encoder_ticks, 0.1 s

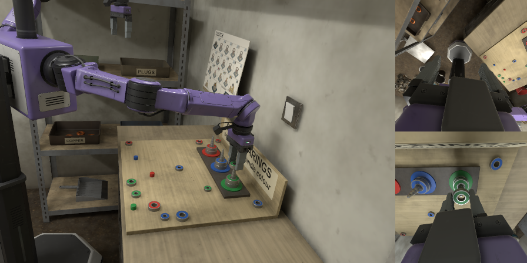R joints 100 86 70 59 -54 -99 29, 401 -712 981, 0 0 -100, -44 -90 0, 38. L joints 150 7 48 69 12 -115 79, 492 50 1317, 0 0 -100, 0 -100 0, 94. Torso joints 819. Base. Camera -412 -1122 1481, 74 54 -40, 62 -78 11
3190,3023,2844,2719,1431,924,2377,38,3756,2123,2597,2833,2185,739,2946,94,819,0,0,2048

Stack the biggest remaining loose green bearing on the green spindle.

3150,3008,2811,2705,1438,1004,2337,28,3756,2123,2597,2834,2185,740,2946,94,819,0,0,2048
